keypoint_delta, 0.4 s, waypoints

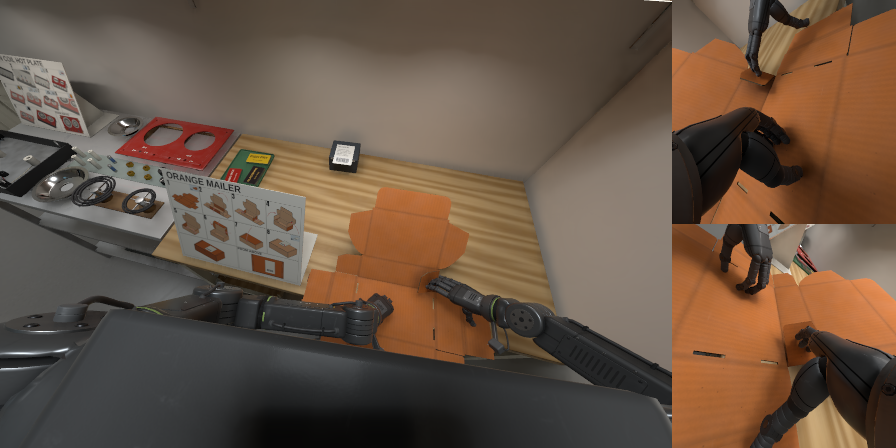R 325 675 145, -2 100 2, -70 -3 71, 81, tips 13 -31 89, 18 113 86, 4 110 91, -11 111 88, -26 106 69. L 120 692 116, -5 100 -4, -79 -6 -61, 37, tips 13 -16 104, 17 -59 104, 3 -70 103, -10 -72 102, -23 -74 92. Base. Head 8 58. Camera 1567, 0 85 53, 100 0 0

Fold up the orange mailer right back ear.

R488510513498501498504501504t500500500i500498503m500501500r500501500l500499501 L500508501480496484512502508t500508500i500478501m501498503r500499500l500499500 B500500500
